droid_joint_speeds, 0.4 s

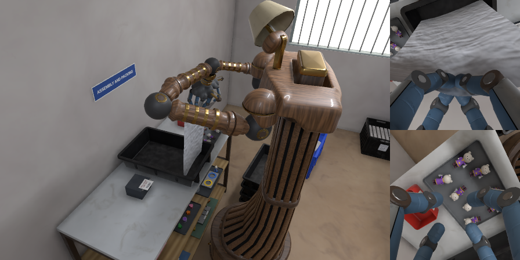R joints 97 75 -87 124 79 -100 -65, 456 -543 1067, 0 0 -100, 0 100 0, 55, tips 0 -38 179, 37 0 179, 0 37 179, -37 0 179. L joints 27 106 -69 138 98 -94 43, 430 -18 1294, 30 -9 -95, -30 93 -19, 3, tips 0 11 177, 11 1 177, -1 -12 177, -12 -1 177. Torso joints 417. Base. Camera 107 1251 2067, 21 -79 -58, -97 -25 0

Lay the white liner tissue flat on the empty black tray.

[0.00, 0.00, 0.01, 0.00, 0.01, 0.00, 0.00, 0.72, 0.000, 0.000, 0.000, 0.000, 0.000, 0.000, 0.000, 0.000, 0.000, 0.000, 0.000, 0.000, -0.02, -0.14, -0.37, -0.21, -0.37, 0.10, -0.15, 1.00, 0.000, 0.000, 0.000, 0.000, 0.000, 0.000, 0.000, 0.000, 0.000, 0.000, 0.000, 0.000, -0.003, 0.000, 0.000, 0.000]
